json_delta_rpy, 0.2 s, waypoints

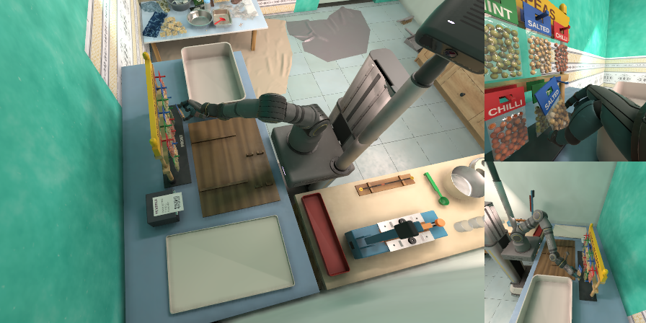R 578 -242 97, 80 4 -60, 25 -93 28, 31, tips 11 9 104, 13 68 105, 5 36 58. Base. Camera 489 485 1001, -13 -42 -90, -97 23 3

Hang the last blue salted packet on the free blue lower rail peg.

{"arm": {"position": {"x": 6.0, "y": -64.2, "z": -9.6}, "rotation": {"roll": 15.8, "pitch": 0.9, "yaw": -15.1}, "grip": 0.20, "thumb": {"thumb_x": 0.1, "thumb_y": 3.8, "thumb_z": 0.0}, "index": {"index_x": 0.2, "index_y": -3.4, "index_z": -0.1}, "middle": {"middle_x": 0.0, "middle_y": 0.0, "middle_z": -0.1}}, "base": {"forward": 0.0, "left": 0.8, "turn_left": 0.0}}
